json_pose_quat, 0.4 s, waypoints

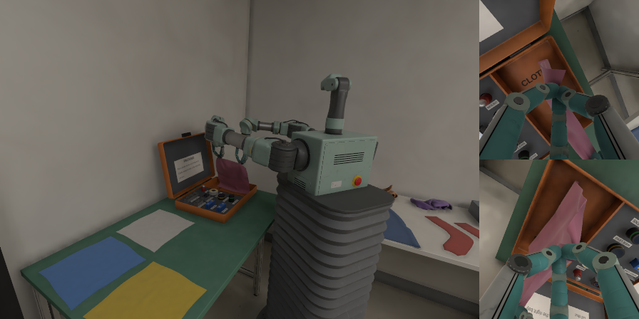R 596 126 221, 12 7 -99, -64 77 -2, 0, tips 0 -5 148, 9 6 147, -6 3 148. L 714 226 237, 30 -20 -93, 60 -72 35, 0, tips 0 4 148, 8 -3 148, -7 -4 149. Base. Camera -601 677 622, 87 -39 -28, -40 -92 4
{"right": {"position": [0.596, 0.126, 0.221], "rotation": [0.068, -0.339, 0.938, 0.012], "gripper": 0.000, "thumb": [0.000, -0.005, 0.148], "index": [0.009, 0.006, 0.147], "middle": [-0.006, 0.003, 0.148]}, "left": {"position": [0.714, 0.226, 0.237], "rotation": [0.148, 0.921, 0.344, 0.108], "gripper": 0.000, "thumb": [0.000, 0.004, 0.148], "index": [0.008, -0.003, 0.148], "middle": [-0.007, -0.004, 0.149]}, "base": [0.000, 0.000, 0.000]}

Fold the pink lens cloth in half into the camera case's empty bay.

{"right": {"position": [0.582, 0.144, 0.197], "rotation": [0.075, -0.343, 0.936, 0.000], "gripper": 0.003, "thumb": [0.000, 0.009, 0.140], "index": [-0.007, -0.004, 0.137], "middle": [0.010, -0.006, 0.137]}, "left": {"position": [0.700, 0.244, 0.213], "rotation": [0.127, 0.925, 0.344, 0.096], "gripper": 0.006, "thumb": [0.000, -0.009, 0.140], "index": [-0.010, 0.005, 0.137], "middle": [0.012, 0.007, 0.137]}, "base": [0.000, 0.000, 0.001]}
